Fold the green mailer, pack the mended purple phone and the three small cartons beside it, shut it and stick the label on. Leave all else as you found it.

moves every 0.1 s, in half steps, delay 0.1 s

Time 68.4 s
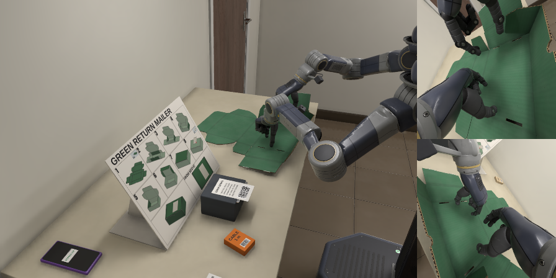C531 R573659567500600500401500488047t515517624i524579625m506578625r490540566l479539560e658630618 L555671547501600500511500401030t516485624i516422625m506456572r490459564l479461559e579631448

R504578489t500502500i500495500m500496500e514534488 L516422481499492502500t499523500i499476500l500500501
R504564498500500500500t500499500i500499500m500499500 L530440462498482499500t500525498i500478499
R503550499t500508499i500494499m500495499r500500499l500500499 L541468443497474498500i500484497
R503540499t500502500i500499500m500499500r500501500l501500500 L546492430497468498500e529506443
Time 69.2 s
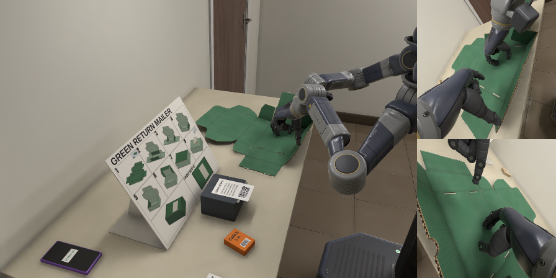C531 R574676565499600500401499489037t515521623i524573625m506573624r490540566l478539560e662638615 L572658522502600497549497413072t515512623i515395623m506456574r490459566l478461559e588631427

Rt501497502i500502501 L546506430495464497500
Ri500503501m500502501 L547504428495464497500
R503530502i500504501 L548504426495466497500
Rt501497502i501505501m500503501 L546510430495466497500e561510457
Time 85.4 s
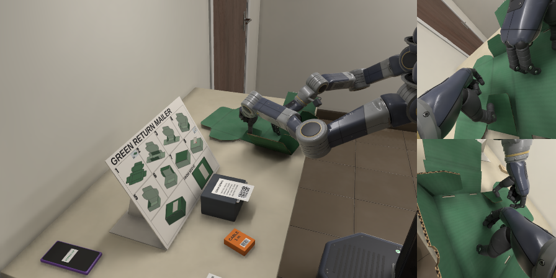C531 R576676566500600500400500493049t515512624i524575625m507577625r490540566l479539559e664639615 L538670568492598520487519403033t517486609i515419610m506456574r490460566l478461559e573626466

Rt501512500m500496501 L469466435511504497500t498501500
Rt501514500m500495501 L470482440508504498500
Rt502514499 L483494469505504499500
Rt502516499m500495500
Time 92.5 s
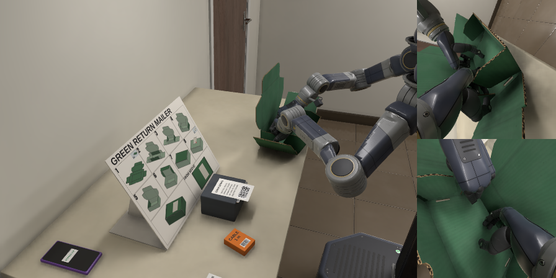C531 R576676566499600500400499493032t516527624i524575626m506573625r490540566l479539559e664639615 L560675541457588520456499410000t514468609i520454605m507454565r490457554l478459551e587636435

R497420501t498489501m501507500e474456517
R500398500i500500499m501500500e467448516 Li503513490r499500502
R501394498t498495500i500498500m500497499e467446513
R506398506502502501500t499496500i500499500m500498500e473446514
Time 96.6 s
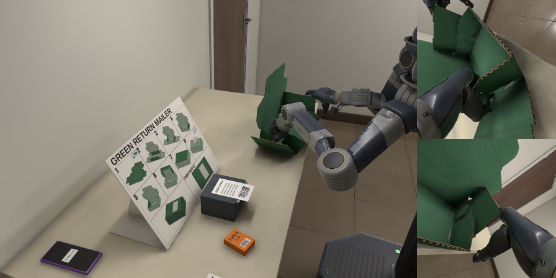C531 R610660586485583554441449562095t515492624i524602625m507602625r490540566l479539559e686666586 L560677543455588513457491410000t515467609i520454605m507455563r490457554l477459550e583634439

R463492476504482521500e518504490
R461492491501470514500e515486537
R465494500498464508500t502500500
R470496503496464502500
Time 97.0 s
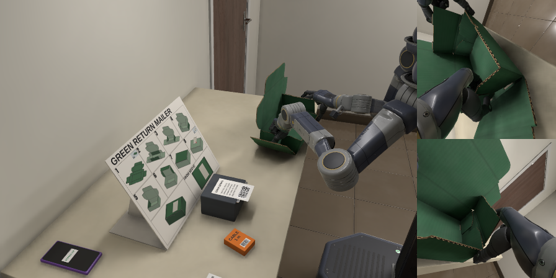C531 R603658582469579553441441555096t513490624i524602625m507602625r490540566l479539559e688666587 L559677543455588513457492410000t515467609i520453605m507455563r490457554l477459550e583634439

R474498501494464499500t503502501
R479500497490464497500
R482504494490464494500t504504501
R486506492487464490500
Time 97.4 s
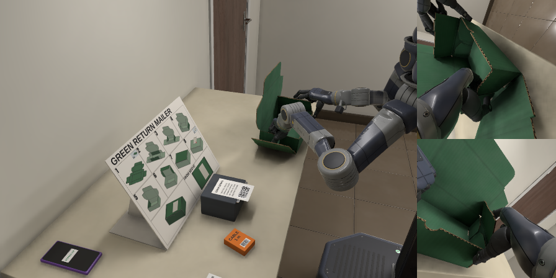C531 R597658582457581539429443541096t514489623i521602625m507602625r490540566l479539559e693659601 L559677543455588513458492410000t515467609i520453605m507455563r490456555l477459550e583634439

R486508492485466486500t502505502i503497501m500496501r500500499
R487508495484472484500t500506502i502495502m500495501r500500498l500500498
R486510496483476481500t500509502i502493501m500493500r500500497
R486514496483480474500t500508502r500500497l501500497
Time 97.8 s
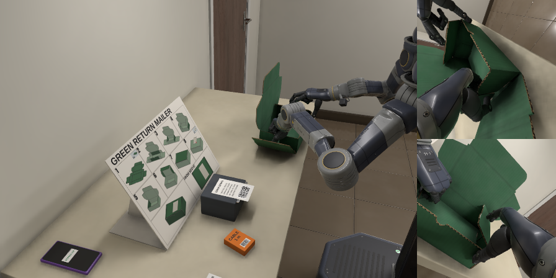C531 R594660581459590518414456527094t515490624i521600626m507598626r491540565l479539558e697649612 L559677543455588513458491410000t515467609i520453605m507455563r490456555l477459550e583634439

R486516496483486469500t501506502i502496500m500498500r500500497e455466536
R487518499487496467500t501502501i502499500m500501500l501501498e441468528
R489520503491504464500t501501501r499501498l500501499
R491524507492508463500r499501500
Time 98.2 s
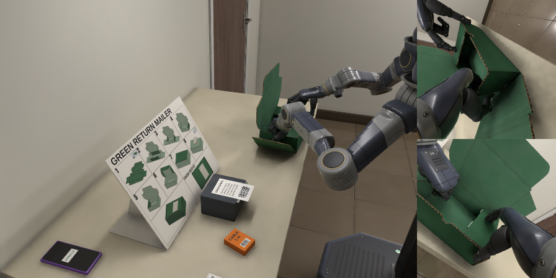C531 R592663580479598505405478524089t514492624i523596626m506596624r491540562l479540555e685643618 L559677543454588512458491410000t515467609i520454605m507455563r490456555l477459550e583634439

R492524509489512463500t501501500i500501499l500500501
R497522512491520469500m499500501r500500502
R501520514492526474500t501502501i500501500l500499502
R503516511495518485500i500501500r500500502
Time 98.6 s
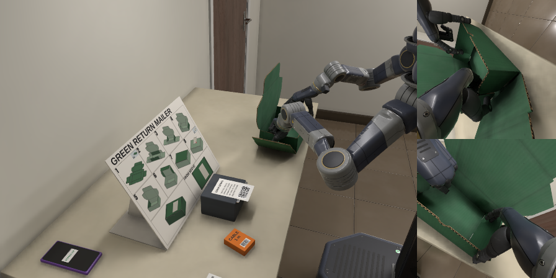C531 R592666581500600500406500533093t515490623i523597625m508598625r490541562l479540556e676640619 L559677543454588512458491410000t515467609i520454605m507455563r490456555l477459550e583633439

R501508505499508495500t500504501
hold
Rl501500501
Rt501504501r500500501
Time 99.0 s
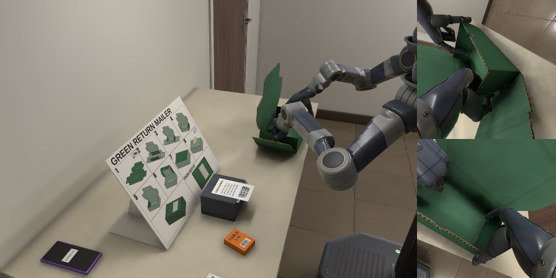C531 R592667582506600497408507540095t514488623i524598625m508598625r490540564l478539558e673640618 L559677543454588512458491410000t515467609i520454605m507455563r490456555l477459550e583634439

R502506504503500499500
R511506502509490496500
R517506499513478494500e503486514 Lt505474482
R518504501515470495500e510482518
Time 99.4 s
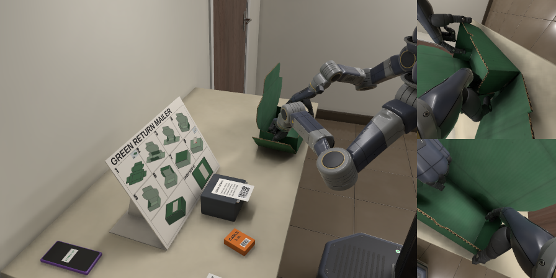C531 R594668582508600501406507534093t515491624i524598625m508599625r490540565l479539558e674638619 L559677543455588512458491410000t515467609i520454605m507455563r490456555l477459550e583634439

R515500506514468497500t500501501i500504500m499503500
R513500510512468495500
R509500512513468498500t499503501i500499500m499498500r500500501l500500501
R503500514513468498500t499512502i500493501m499493500
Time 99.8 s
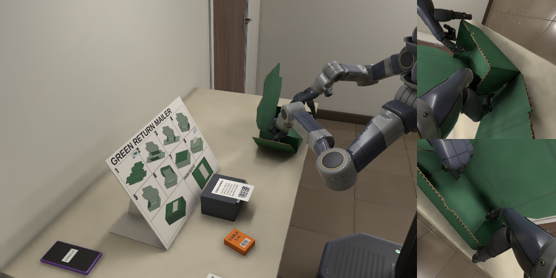C531 R596668583509599512401507514096t516491624i524601625m507602625r490540565l479539558e677636622 L559677543454588512458491410000t515467609i520454605m507455563r490456555l477459550e583634439

R500502512511466497500t500527503i499486502m499485501r500500498l500500498
R496502511510466499500t501541500i499481502m499479500r500500497
R491502511512466500500t502540497i499482501m499480499e506478513
R486504508512468500500t504534493i499486498m499483497r500500497l501501498e502476513
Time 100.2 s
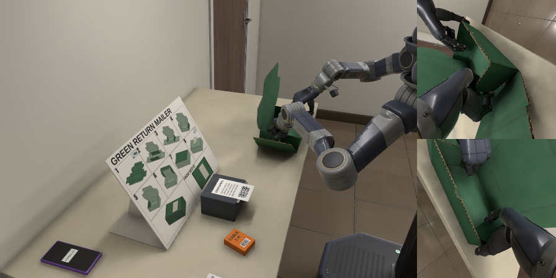C531 R596668586504597523401508486056t513515627i523583628m507588626r490540563l479539557e681631626 L559677543454588512458491410000t515467609i520453605m507455563r490456555l477459550e583634439

R483504506509468501500t505526492i500489497m499486497l501501498
R480504498508466502500t506531487i499477493m499473494r500500497l501501498
R478502494509466505500t506527489i500481495m499477496r500500497l500500498 Lt506473481i504515488
R480502490506466506500t507529488i500486496m499482496l500500498
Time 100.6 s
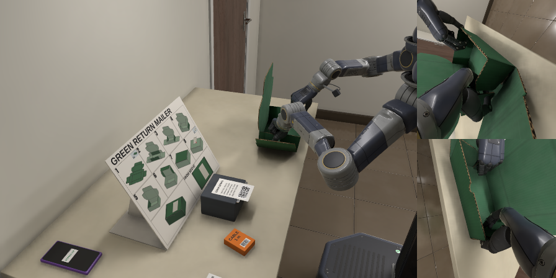C531 R594669589498596530407509465025t511530623i522566624m507573623r490540561l479540555e682628627 L559677543455588512459491409000t515468610i520453606m507454563r490456555l477459550e583634439

R480502490506466506500t509530487i500496499m499490497r500501497l500500498
R484502488504464505500t509528489m499492498l500501498
R487502487503464507500t509529487m499492497
R489504487503464507500t507527488m499489496r500501499l500501499e501486505
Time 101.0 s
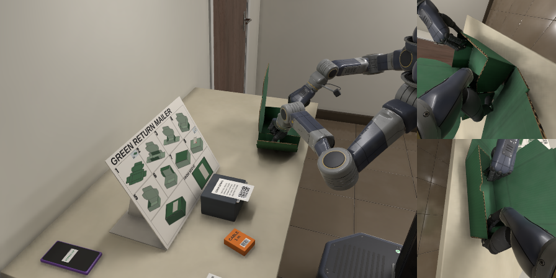C531 R591669589487594532419508442011t511533622i522553621m506564623r490541557l479540552e684625628 L558677542455588512459491409000t518469610i520453606m507454564r490457555l477459550e583634439

R489504487502464504500t507527488i500499500
R489504487502464504500t507528487r499501499
R489504487501464505500t507534485i499492498m500486495r499501499
R492506486501464505500t507534484
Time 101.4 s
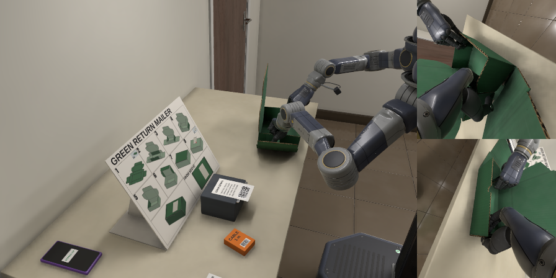C531 R589669590474592529439508421007t513534622i522552621m506559622r490542556l478541551e686621630 L558676542455588511459490409000t518469610i520453606m506454564r490457555l477459550e583633439

R492506486500466504500m499488495
R491506488499478502500r500501500
R490506485499490502500t505535483
R492506486
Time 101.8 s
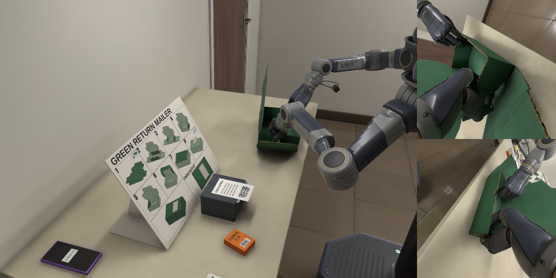C531 R589669589467591525454508411005t515533623i521550621m505554621r490543556l478542551e686621630 L558676542455588511459491409000t518469610i520453606m506454564r490457555l477459550e583633439

hold
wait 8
R491508492495490488500
R490506497489482475500
R488506500488480470500
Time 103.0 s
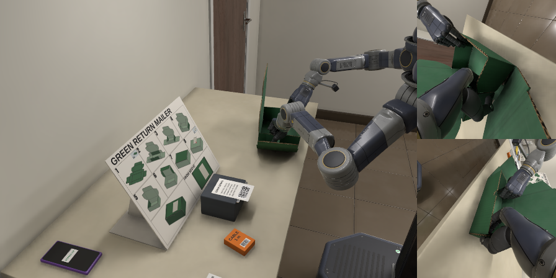C531 R589669589470593523457508410005t515533623i521551621m505554621r490543556l478542551e684620630 L558676542454588511459490409000t518469610i520453606m506454564r490457555l477459550e583633439

R487508502488480470500
R489508503488480470500e434486489
R491508504488482470500e434484486
R492508502493490480500t503532484i499490495
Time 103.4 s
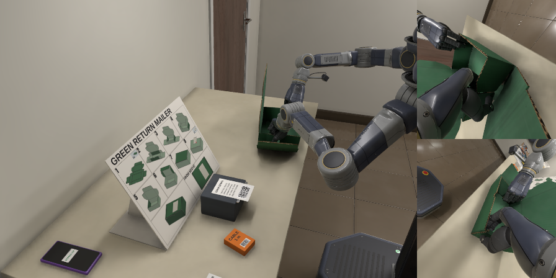C531 R588669590493599510474508404004t517536622i522554623m505555620r490543556l478542551e668616628 L558677542455588511459491409000t518469610i520453606m506454564r490457555l477459550e583634439

hold
hold
hold
hold
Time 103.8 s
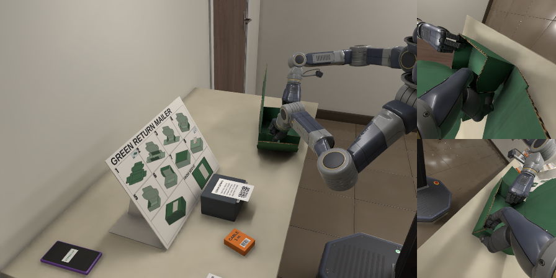C531 R588669591498600508477507403003t517536622i523554623m505555620r490543556l478542551e666615628 L558677542455588511459491409000t519469610i520453606m506454564r490457555l477459550e583634439

R498518496t501525489i498493497m501495499
R498526496503500499500t500520492i499495498m501497500
R499534497504498498500t500517494i499498499m500499501
R500538496505498496500t500514496i500499500m500500501
R500532496t500513496
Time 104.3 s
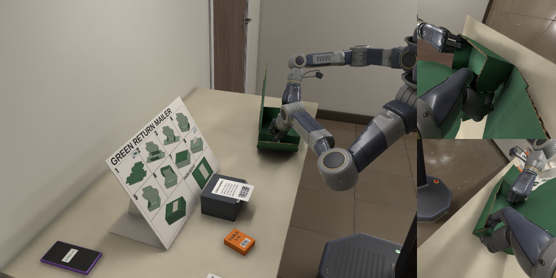C531 R588671590498599510477509403005t517535622i522554622m506555622r490544554l478542551e666616628 L558677542455588511459491409000t518469610i520453606m506454564r490457555l477459550e583634439

R501530498t500512497i500501501m500501501
Rt500511497
Rm500502501
Rt500511497
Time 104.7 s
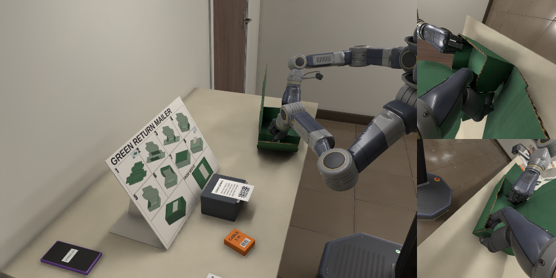C531 R588672590497599512477511403008t517533623i523556624m506556623r490543553l478541551e666616628 L558677542455588512459491409000t518469610i520453606m506454564r490457555l477459550e583634439

hold
Rt499510497i500501500
hold
hold
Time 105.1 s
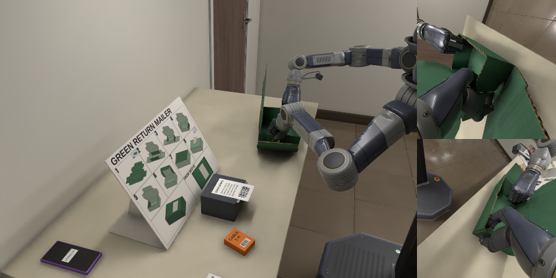C531 R588672590497599512477511403009t517533624i523556624m506557623r490543553l478541551e666616628 L558677542455588512459491409000t518469610i520453606m506454564r490457555l477459550e583634439

hold
R504532500
R506538501
R506536501
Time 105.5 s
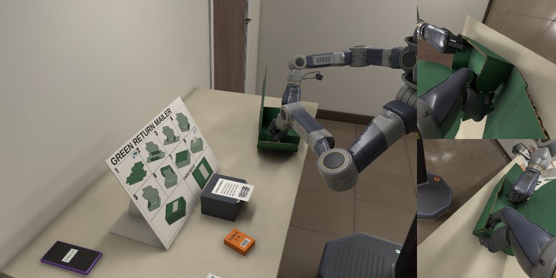C531 R587672590497599512477511403011t516531624i523557624m506558623r490543552l478541551e666616628 L558677542455588512459491409000t518469610i520453606m506454564r490457555l477459550e583634439

hold
R505534503
hold
R498502503500500500500 L500500504500500500500
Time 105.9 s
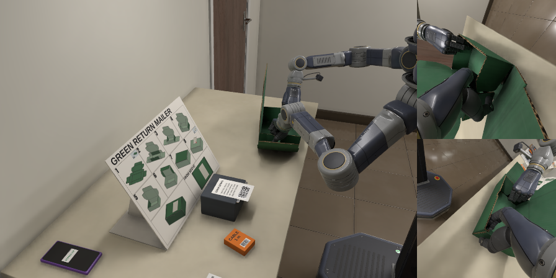C531 R588673590497599513477512403012t516530624i523557624m506558623r490543552l478541551e666616627 L559677542455588512459491409000t518469610i520453606m506454564r490457555l477459550e583634439

hold
Rt500513497i500498500m500499500 L500500504
hold
Ri500497499 L506500501
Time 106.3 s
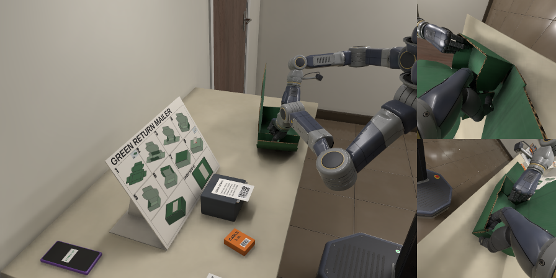C531 R587672591496599514477513404011t516531624i523557624m506558623r490543554l478541551e666616628 L558676542455588511459491409000t519468610i520453606m507455563r490457555l477459550e583634439

hold
hold
R505516496496500495500 L507506504t502477484i503512491m500500499
R508532495494500494500 L511514504501506498500t501480487i502509493
R508536495i500499500 L511516504t501482488i502507494
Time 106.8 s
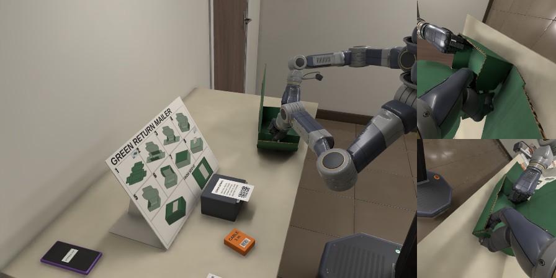C531 R587672591497599513477512403011t516530625i523556624m506557623r490543554l478541551e666617627 L558677542454588512459491409000t518468610i520453606m507454563r490457555l477459550e583634439

R508534498497500493500 L510516506t500483489i501506495
Lt500485490i501505496
Lt500486491i501505497
L507514504499502497500t500486492
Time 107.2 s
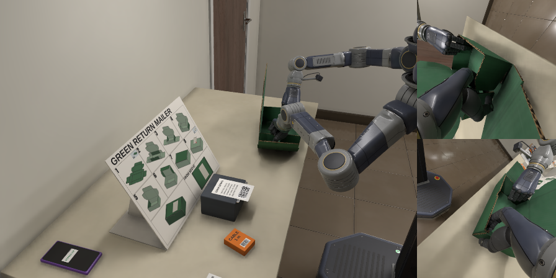C531 R588673590497599513477512403013t515528625i523556624m506557623r490543552l478541551e665617627 L559677542455588512458491410001t518468609i520452606m506453563r490457555l477459550e583634439

Lt500487492i501505497
Lt500487493
hold
Lt500488493i501504498
L504514505
hold
R504528500t501519494i500498499m500498499
R501522505493498496500t503531488i499493497m500493496r500500505l500500501
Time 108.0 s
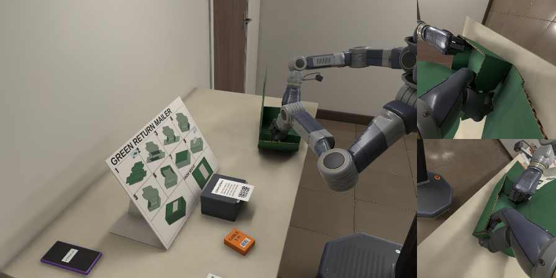C531 R588673590497599514477513403013t515528625i523555624m506557623r490543552l478541551e665617627 L559677542455589512458491410001t518468609i520452606m506453563r490457555l477459550e583634439

R498514511490498497500t505541480i498487494m499488493
R496508514489498496500t505541480r500500504e495504497
R493502516490498497500t505542480i497487495m499489495l501500500
R493502512490500497500t505542479i497489495l501500499
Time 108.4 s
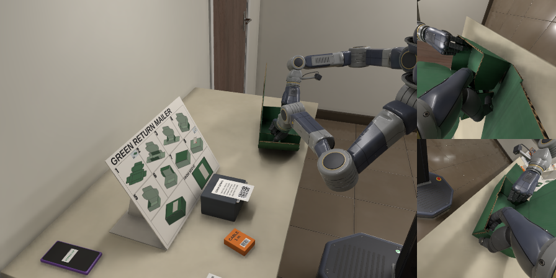C531 R587672592496599511481511402007t516530625i523552623m505552621r490543554l478541552e665616627 L559677542455589512458491410000t518468609i520452606m506453563r490456555l477459550e583634439

Rr499500502
Rm501492495
Rt505543478
hold
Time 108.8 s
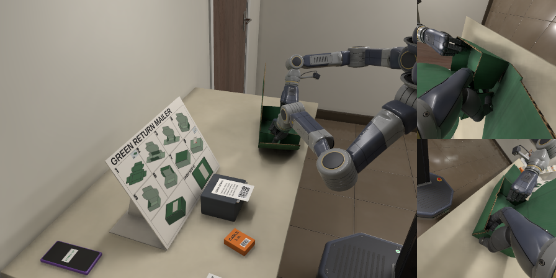C531 R586672593496599510481509402007t515530625i522551622m506552621r490543554l478541551e665616627 L559677543455589512458491410000t518468609i520452606m506453563r490456555l477459550e583634439

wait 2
R502514501t504540481i499492496m499494496
R502522501t503535485i499495498m499496498
R502524501t503531488i499497499m500498499
Rt503529490
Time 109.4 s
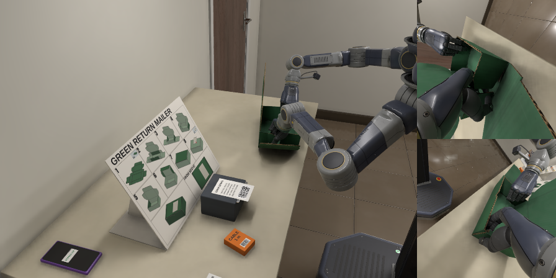C531 R586672593496599511481510402007t515529625i522551622m505552621r490543553l478541551e665616627 L559677542455589512458491410000t518468609i520452606m506453563r489456555l477459550e583634439

Rt502527491i500498499m500499500
Rt502525491i500499499m500499500
Rm500501500
Rt502524492
R502524501t502523492i500499500
R502530501t502523493i500500501 Lt501489494i501505496
